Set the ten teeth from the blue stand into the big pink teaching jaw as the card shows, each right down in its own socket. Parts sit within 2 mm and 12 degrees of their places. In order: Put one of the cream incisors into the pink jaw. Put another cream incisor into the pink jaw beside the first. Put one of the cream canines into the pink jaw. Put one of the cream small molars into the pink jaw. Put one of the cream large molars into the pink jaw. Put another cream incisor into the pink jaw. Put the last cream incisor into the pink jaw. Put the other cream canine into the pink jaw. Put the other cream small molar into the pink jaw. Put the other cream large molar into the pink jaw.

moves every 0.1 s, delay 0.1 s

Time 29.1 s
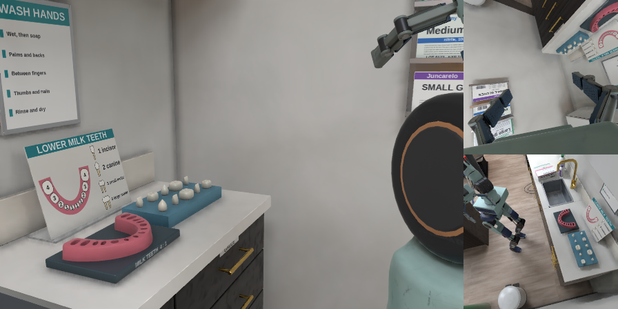C512 R569497400480550584403502476138e565450255

hold
B501498502
B503494508
B505489516
B508484524
B510478531
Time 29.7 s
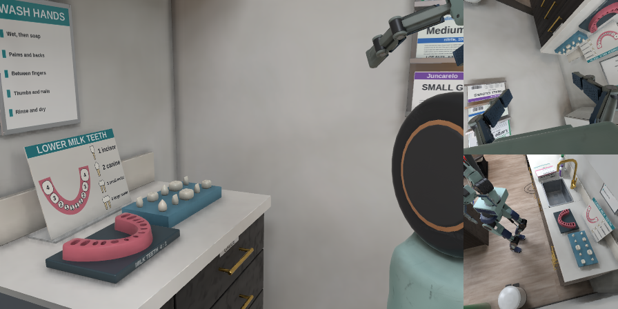C512 R568497404477550584404502473138e567450258

B513474538
B515471543
B516469546
B517466549
B518465551
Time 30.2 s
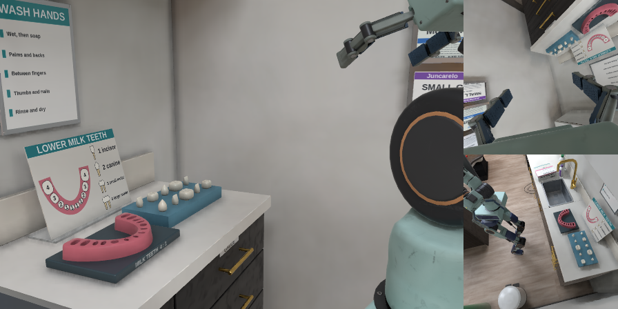C512 R560497419466550580409502460138e581450276

B518465551
B517466550
B516468547
B515471543
B513474539
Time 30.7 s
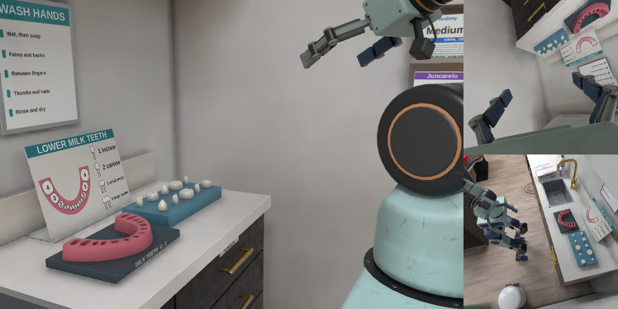C512 R545497441450550571419502442138e594450302

B511478533
B509482526
B506487519
B503493511
hold
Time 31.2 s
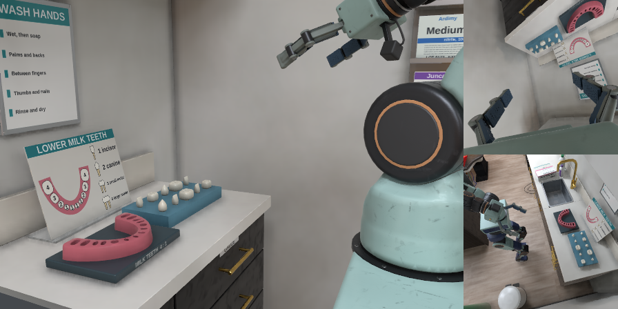C512 R536497450443550565425502433138e599450319

hold
hold
hold
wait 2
R498500501500499499500
R495501503500497497500
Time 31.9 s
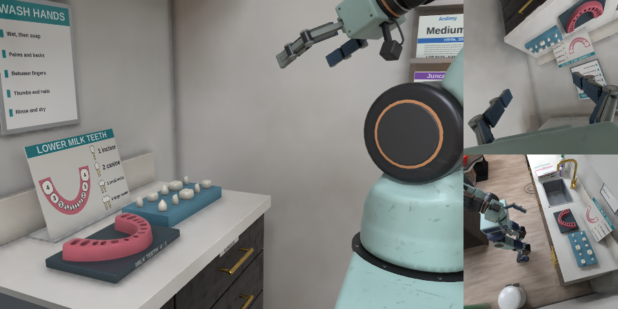C512 R536497450443550565426502433138e600450320

R492502505499495495500
R489502506499494494500
R486502507499493493500
R483503507499491491500e496486526
R479504509500490490500e495485530
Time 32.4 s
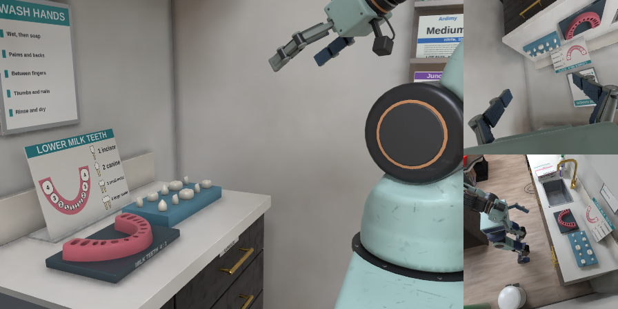C512 R531498452442556559433508426138e598444328

R475505510500488488500e489483533
R472506509500487486500e483482535
R468506508500486485500e479482536
R464506508501484484500e474482537
R460507507502483483500e468483537
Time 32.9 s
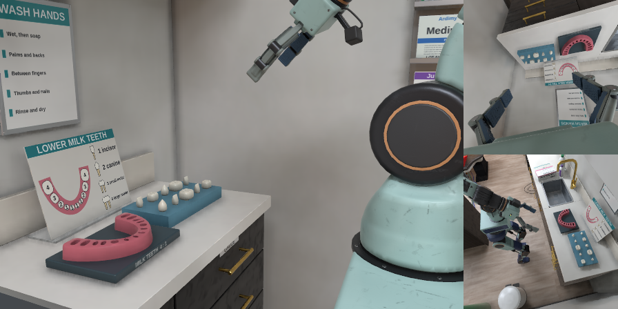C512 R517501457446571545455521413138e590435346

R457508505503482482500e463485534
R453508502504481481500e456488531
R457508504506482480500e452491524
R470509514508486479500
R482512524510488478500
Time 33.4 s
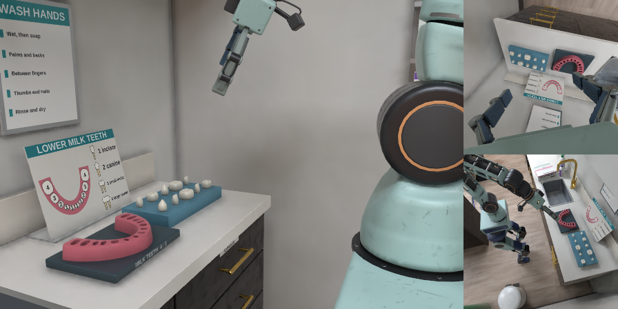C512 R493505460462586534498536407138e568427364

R486515528510488478500
R485517527509488478500
R484519526508488479500
R482522526508488479500e452512518
R482524525506488480500
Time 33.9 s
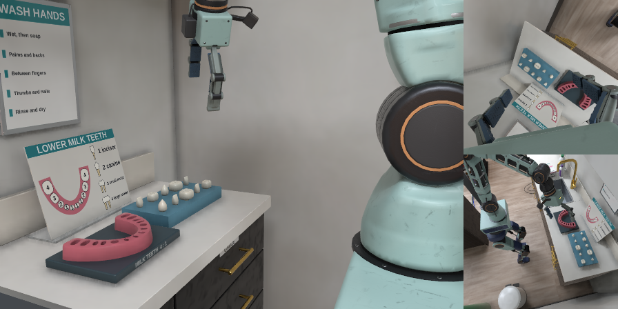C512 R483513474490590543537544418138e537428372

R484526523505488481500
R484527520504487481500
R484528518503488482500e464521517
R486529517503489484500e469522517
R487530516502489485500e471523515
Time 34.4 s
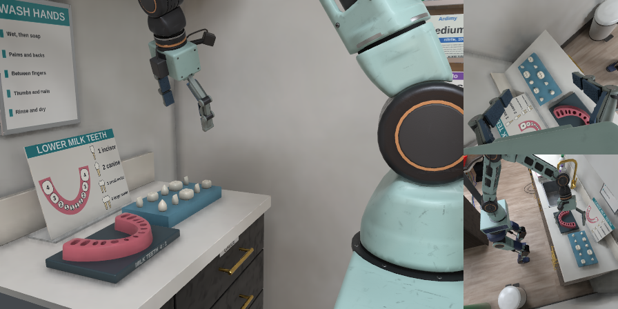C512 R473527485513585551569529434138e513439382

R488529513501490487500e473523513
R490528511501491488500e477522512
R492526509500492490500
R493523507500493491500
R494520507500495492500
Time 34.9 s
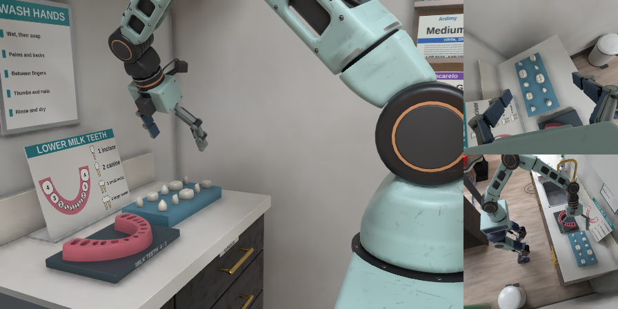C512 R467543492524580555585510448138e499452390

R495516505500496494500
R497512504500496496500
R498508502500497498500
R499505501
hold
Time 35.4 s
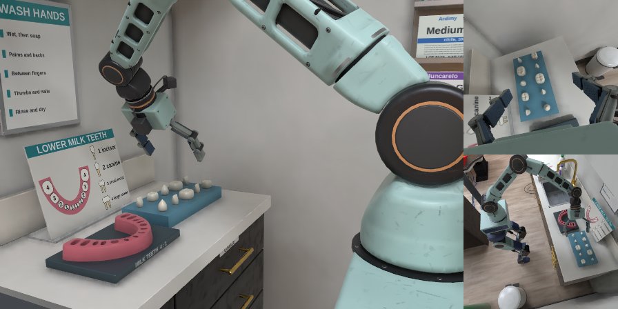C512 R465551495529577557589500455138e493459393

R500500500500500500500
hold
hold
R500505500500500500460
R499512501500500500460
R499518503500499500460
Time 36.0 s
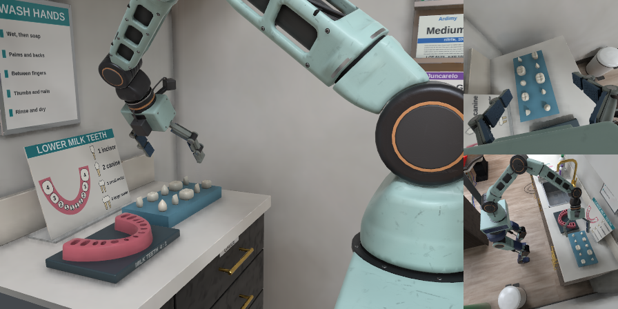C512 R464552495528577558590500456138e493459393

R498520504500499500460
R498521503500499500460
R498521503500499500460e496509507
R498517503500499500460
R499512502500499500460
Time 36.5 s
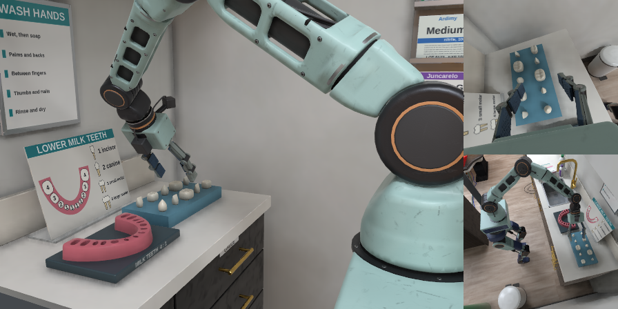C512 R463563497528577558590500457077e489465396

R499507501500499501465
R500504500
hold
R500500500
hold
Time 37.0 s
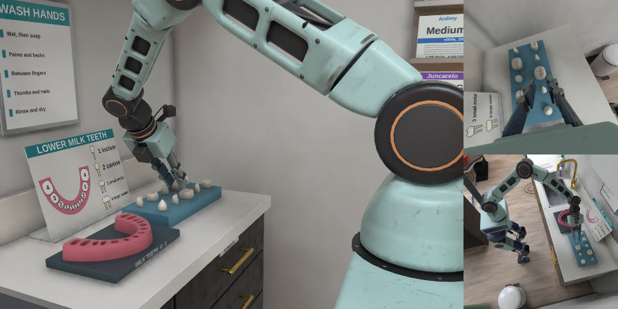C512 R463567497527577558591500458028e488467397

hold
hold
R499508498
R498516497500501500500
R498520498
R499518500
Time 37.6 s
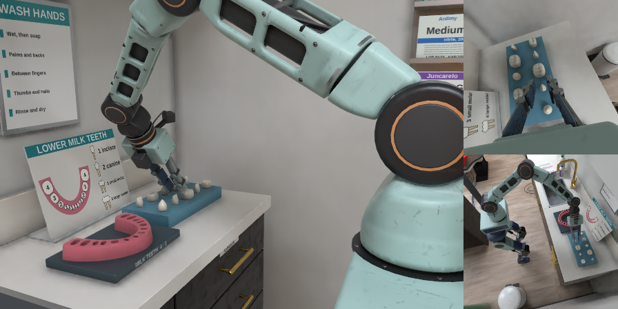C512 R462571497527577558590500457028e487469397

R500512500
R500507499500500500481
hold
R500501500
hold
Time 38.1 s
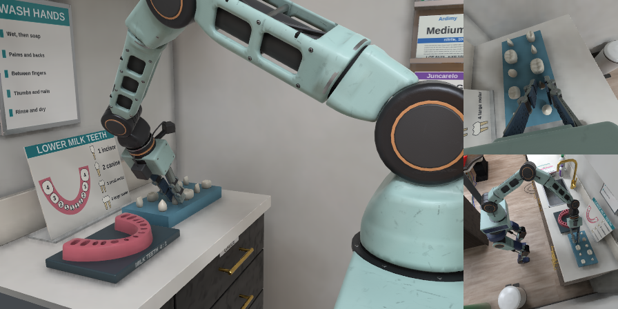C512 R462576496527577558590500457015e485472397

hold
hold
R500500500500500500494
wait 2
R500493500
R500485500
R500476500
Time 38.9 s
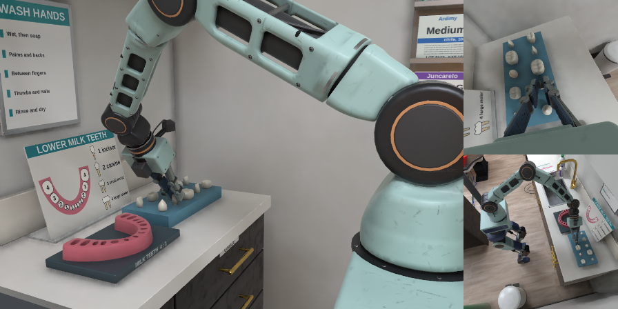C512 R462574496527577558590500457014e485472397

R500471498500502500500
R497466489500505499500
R494466478500508499500
R489475464500511499500
R487486453500512499500
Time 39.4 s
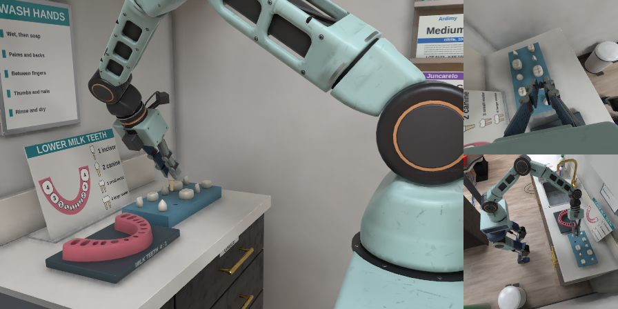C512 R461557490532577556586501449014e489464393

R485494447500512499500
R486498445499512499500
R486501445499512499500
R485502445499511499500e492504482
R484501445499511499500e493504483
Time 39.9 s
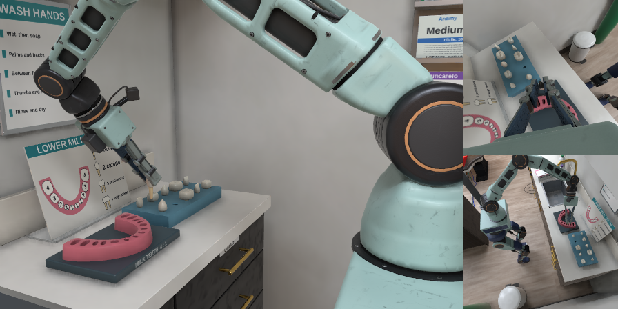C512 R453555460543577547573500432014e485463379

R486501447500512499500e492507483
R487507452500511500500
R489513461499509500500
R494516476499506499500
R498517490499503499500
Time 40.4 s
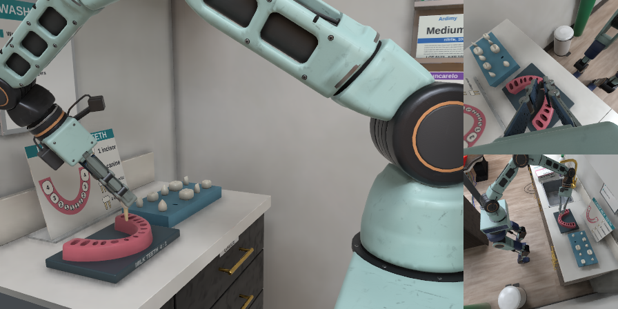C512 R446558435551577539560500420014e480466370

R500512498500502500500
R500506500
R499502500
hold
hold
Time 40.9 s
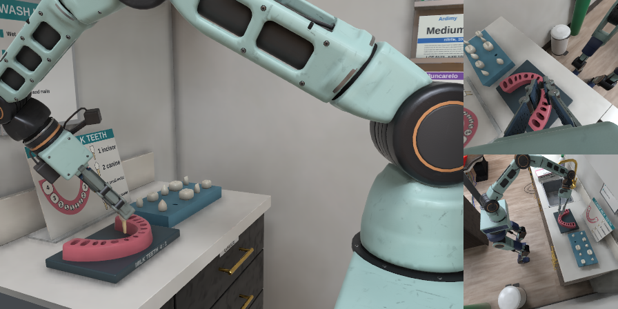C512 R446563434552577537558500419014e478470370

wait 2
R501501500
R501503500
R501505499500499500500
R501506499
R501505499500499500500
R501505500500499500500
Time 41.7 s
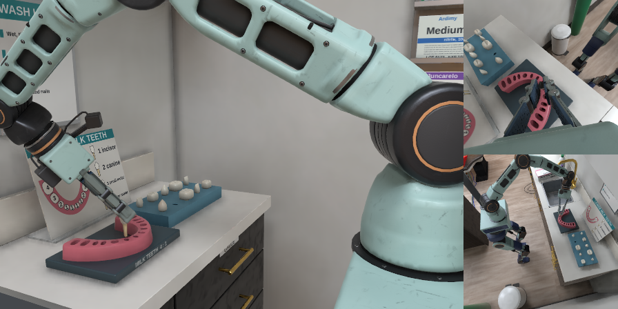C512 R447565434552577538559500419014e478470370

R501505500
R501505500
R500505500
R500506500
R500506500
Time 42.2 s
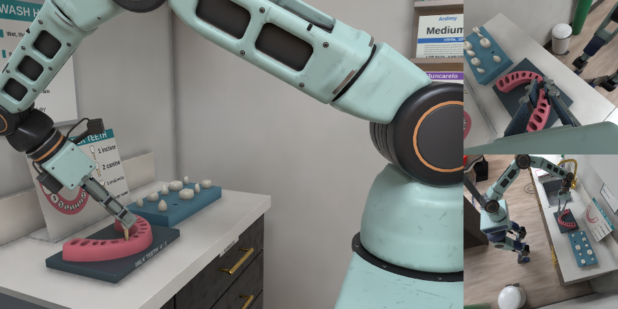C512 R447568434552576538560500420014e477471370

R500505500
R500505500
R500505500
R500505500
R500505500
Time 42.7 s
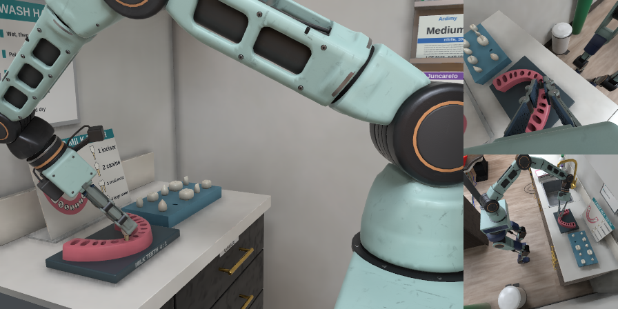C512 R447571434552576538559500420014e476473370

R500505500
R500506500
R500504500
R500500500
hold
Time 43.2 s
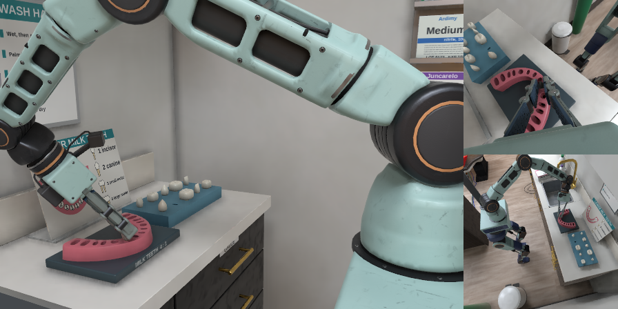C512 R447573434552576538559500420014e476474370

hold
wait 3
R500500500500500500510
hold
R500499500
hold
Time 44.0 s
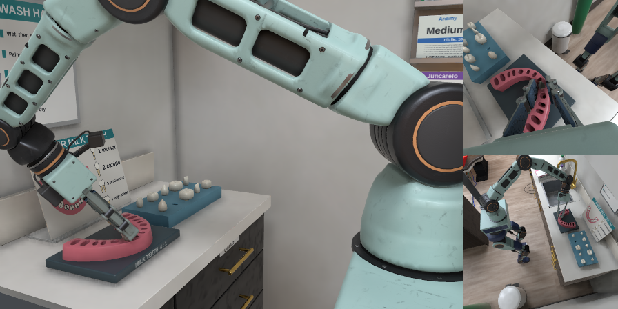C512 R447573434552577538560500420024e476474370

R500498500
R500493500
R500486501
R501477505500499500500
R502473512500497500503
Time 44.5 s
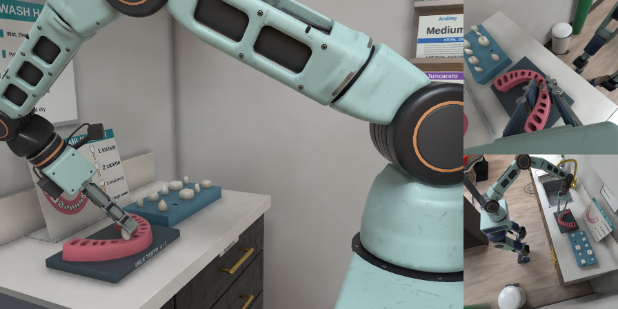C512 R447568434552577539560500420025e477472370

R505479526500495500500
R507487540500494500500
R508495549500494500500
R508498554501493500500
R509500554501493500500
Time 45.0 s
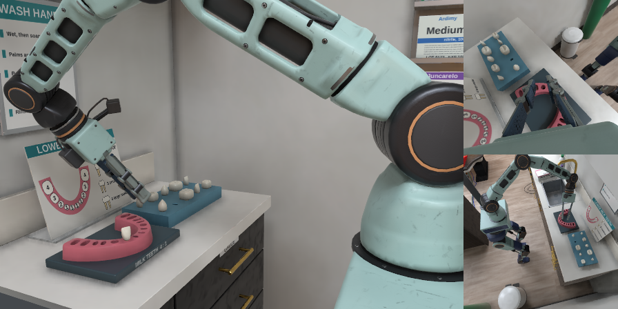C512 R450560454548576543567500426028e480467376

R510501554501493500500
R509500555501493500500
R509500554501493500500
R509500554501493501500
R509500554501493501500
